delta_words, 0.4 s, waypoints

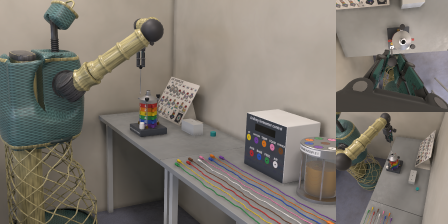R -163 350 2752, 0 100 0, 10 0 -100, 22. Base. Camera 780, 0 23 97, 100 -2 0

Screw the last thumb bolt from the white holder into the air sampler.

R left 8 down 14 near 2 tipaway 0 close 10 B500500499
